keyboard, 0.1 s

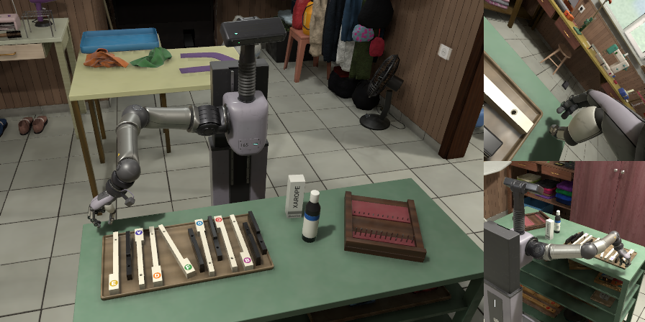R -416 894 991, 0 100 0, -98 0 -21, 21, tips 13 23 104, 20 56 105, 5 56 105, -9 34 56. Base. Camera 945, 1 55 83, 100 -2 0

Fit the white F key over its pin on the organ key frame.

B 3 3 0.0
